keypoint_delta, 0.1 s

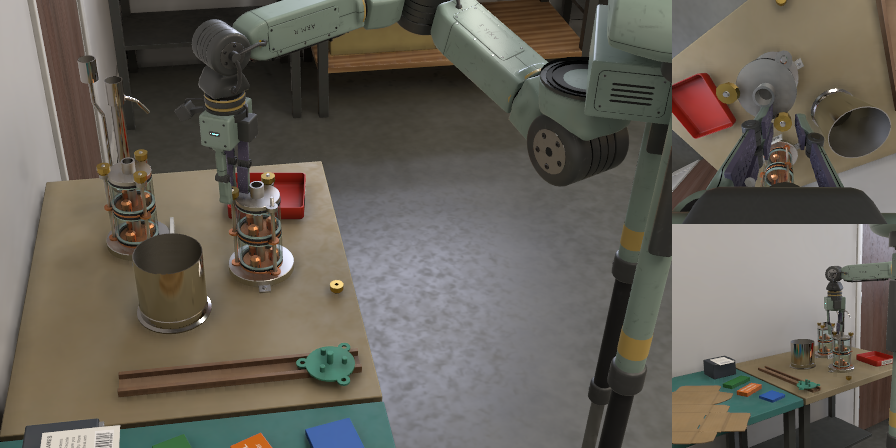R -172 856 1348, 0 100 0, -36 0 -93, 29. Base. Camera 1026, 0 57 82, 100 0 0

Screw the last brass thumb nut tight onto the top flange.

R500494500 B500500500
